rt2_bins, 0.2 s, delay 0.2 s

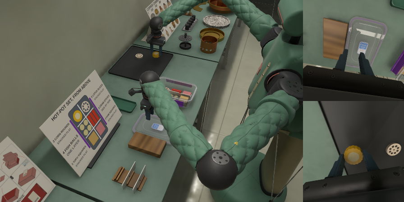R 775 -284 926, 0 0 -100, 99 -14 0, 48. L 652 325 961, 0 0 -100, -14 -99 0, 30. Base. Camera 408 1195 1863, 19 -72 -67, -97 -26 0

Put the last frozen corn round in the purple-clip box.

0 116 163 131 128 128 128 158 128 128 128 128 128 128 184 128 128 128
